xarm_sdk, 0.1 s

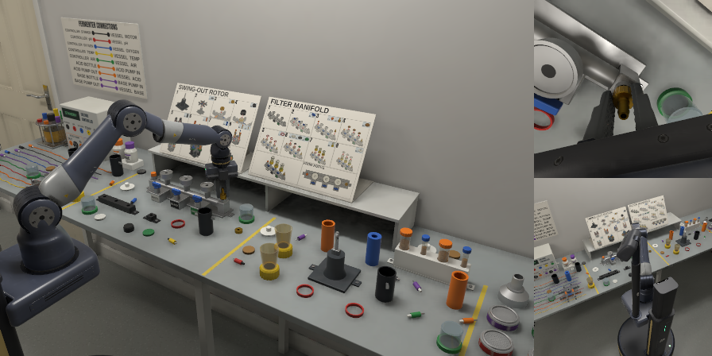R 623 -226 80, 0 0 -100, 76 -65 0, 22. Base. Camera -536 -1184 853, 75 50 -43, 55 -84 -1
arm.set_servo_cartesian([623.2, -226.0, 80.0, -179.8, 0.1, 49.1])
arm.set_gripper_position(173)
base.move(0.0, 0.0, 0.0)

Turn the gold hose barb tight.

arm.set_servo_cartesian([621.5, -226.3, 80.0, -179.7, 0.1, 23.1])
arm.set_gripper_position(96)
base.move(-0.1, 0.1, 0.0)
